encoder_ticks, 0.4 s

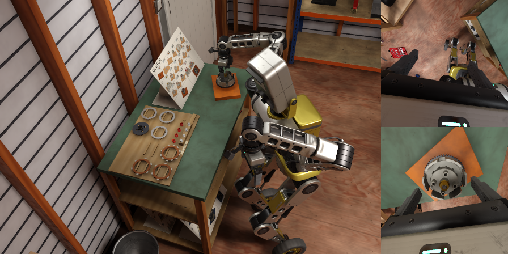R joints 73 138 -86 107 100 -79 3, 83 -600 122, -1 1 -100, -56 -83 0, 110. L joints 7 143 28 94 -30 109 -154, 283 287 466, 0 0 -100, 0 -100 0, 110. Torso joints 368. Base. Camera 573 967 1527, -10 -66 -75, -96 26 -10
2878,3614,1065,3265,3185,1145,2083,110,2124,3670,2368,3119,1701,3291,298,110,368,0,0,2048

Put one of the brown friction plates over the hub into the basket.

2842,3595,1173,3332,3219,1094,2150,110,2123,3670,2368,3119,1701,3291,298,110,368,0,0,2048
